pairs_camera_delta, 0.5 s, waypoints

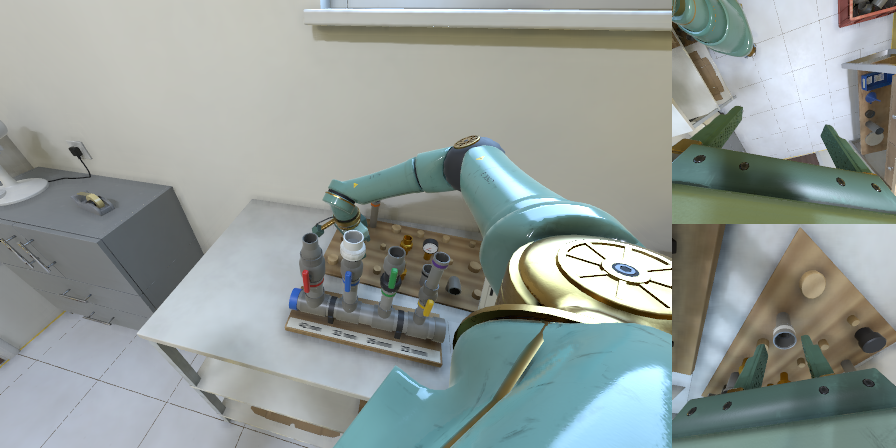R 60 73 776, 23 66 71, -51 -54 67, 48. L -522 335 -223, 0 77 64, -70 46 -55, 110. Base. Head -46 40. Camera 642, 0 -77 -64

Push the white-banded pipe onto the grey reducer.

R: position x=+1 y=+24 z=+22 rotation rx=+0.1 ry=-0.4 rz=-0.1 | L: position x=+0 y=+0 z=+0
